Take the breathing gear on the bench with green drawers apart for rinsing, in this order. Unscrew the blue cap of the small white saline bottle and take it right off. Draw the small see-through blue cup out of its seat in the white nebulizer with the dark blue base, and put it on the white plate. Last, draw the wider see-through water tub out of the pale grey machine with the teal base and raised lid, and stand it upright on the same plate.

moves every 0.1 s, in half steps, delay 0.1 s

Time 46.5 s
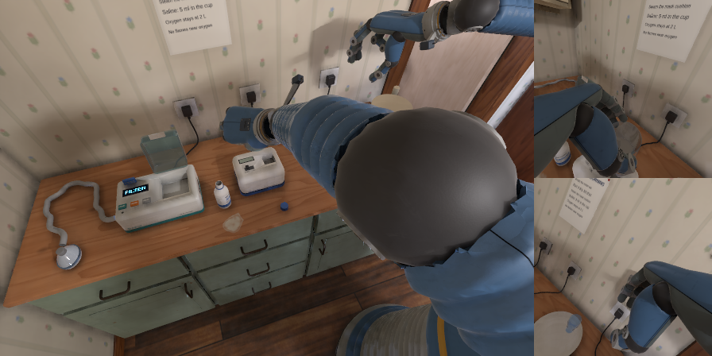C551 R575615459479594528446465577068t526528698i542621700m511622700r482565606e715583433 L485645420513577562597501478080t526478698i542371700m511371700r481432590e528541275

L620510576502522500500e506580539
L622510575504522499500e508586539
L620510576504522499500e511596543
L617512574504522497500e522594549
L615516572504520497500e528600550
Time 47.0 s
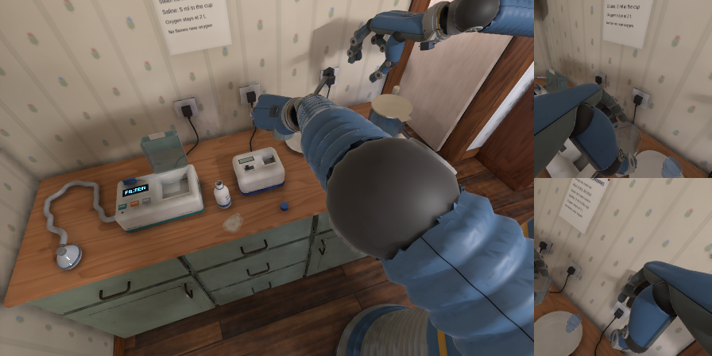C551 R576615459479594528446465577068t526528698i542621700m511622700r482565606e715583433 L510648436522578559593501463080t526478698i542371700m511371700r481432590e529554282

L606528566504518499500e537600553
L592548556504516499500e536614549
L567568540504512499500e533618539
L540586522
L515590508
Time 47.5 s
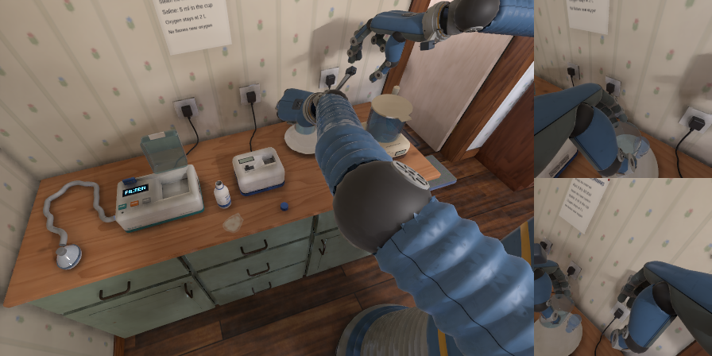C551 R576615459479594528446465577068t526528698i542621700m511622700r482565606e715583433 L531656450531578554587500451080t526478698i542371700m511371700r481432590e534571290

R499494496 L506586499e523590515
L501576496e520590511
L501564494e519582507
L499552494e519576505
L501542494e521562505
